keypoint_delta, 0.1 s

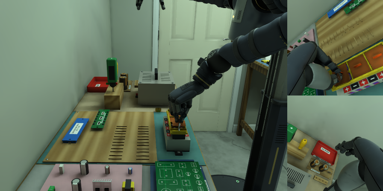R 34 -7 1182, 0 100 0, -100 0 7, 96, tips 15 -12 123, 21 106 124, 4 106 125, -13 107 122, -28 104 102. L 116 337 682, -1 100 0, 100 1 7, 0, tips 15 -39 124, 17 -51 126, 6 -45 63, -10 -42 56, -22 -42 51. Base. Camera 430, 0 35 94, 100 -1 0

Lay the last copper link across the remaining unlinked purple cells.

R500500500 L499500500499500500499500500t502488496i502511496m500500500r500500500l501501501 B500500500
